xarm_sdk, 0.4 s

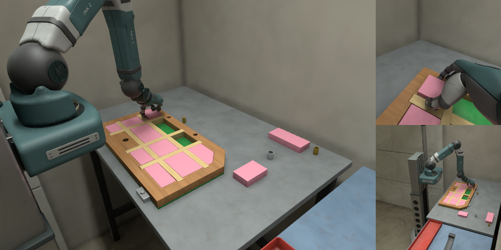R 479 243 45, 5 47 -88, 99 -11 0, 37, tips 15 10 124, 15 80 125, 7 44 67. Base. Camera -65 -625 524, 58 66 -48, 74 -67 -5
arm.set_servo_cartesian([479.4, 242.6, 45.3, -179.7, -28.1, 83.8])
arm.set_gripper_position(325)
arm.move_thumb(15.3, 10.3, 123.9)
arm.move_index(15.3, 80.3, 125.1)
arm.move_middle(6.6, 43.7, 66.7)
base.move(0.0, 0.0, 0.0)

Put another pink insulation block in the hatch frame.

arm.set_servo_cartesian([479.4, 242.9, 44.3, -179.4, -28.0, 83.6])
arm.set_gripper_position(388)
arm.move_thumb(15.3, 5.7, 123.9)
arm.move_index(15.4, 85.5, 125.1)
arm.move_middle(6.6, 43.7, 67.4)
